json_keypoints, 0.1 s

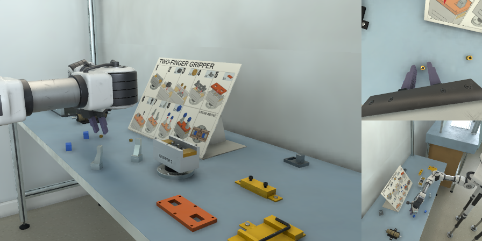R 602 543 829, 26 27 -93, 70 -71 -1, 27. Base. Camera 433 -623 1141, 36 90 -24, 93 -37 0
{"arm": {"points": [570.1, 510.1, 939.8, 585.2, 559.6, 828.9, 618.5, 525.8, 828.5]}, "base": [0.0, 0.0, 0.000]}

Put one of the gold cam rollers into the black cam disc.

{"arm": {"points": [571.3, 510.5, 928.7, 586.5, 560.2, 818.0, 619.8, 526.3, 817.5]}}
